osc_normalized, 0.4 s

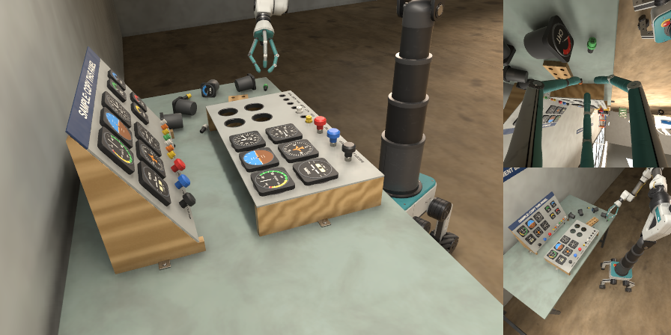R 293 -463 896, 53 53 -67, -48 83 28, 33, tips 0 -23 200, 20 11 200, -20 12 199. Base. Camera 1319 670 1392, -53 -66 -53, -74 66 -8

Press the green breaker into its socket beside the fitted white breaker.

[-0.212, -0.212, -0.184, 0.146, 0.015, -0.108, 0.62, 0.000, 0.000, 0.000, 0.000, 0.000, 0.000, 0.000, 0.000, 0.000, 0.000, 0.000, 0.000]
